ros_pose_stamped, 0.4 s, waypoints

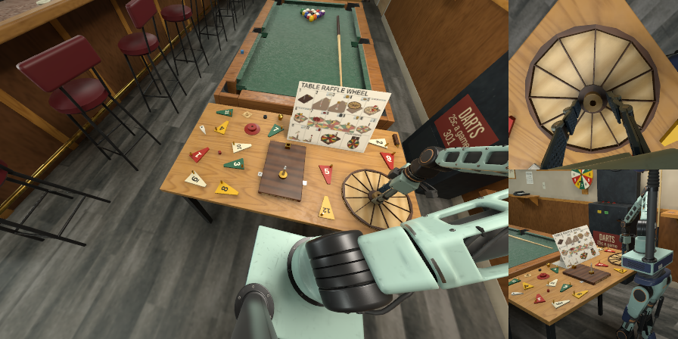R 406 -326 42, 0 0 -100, -88 47 1, 60. Base. Camera -14 151 750, 50 12 -86, 24 -97 0
pose: {position: {x: 0.4056, y: -0.3261, z: 0.0419}, orientation: {x: 0.515, y: -0.857, z: -0.003, w: 0.001}}
gripper: {position: 0.0604}
base: {forward: 0.0000, left: 0.0000, turn_left: 0.000}

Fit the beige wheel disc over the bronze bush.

pose: {position: {x: 0.4054, y: -0.3260, z: 0.0423}, orientation: {x: 0.515, y: -0.857, z: -0.003, w: 0.001}}
gripper: {position: 0.0264}
base: {forward: 0.0000, left: -0.0001, turn_left: 0.000}
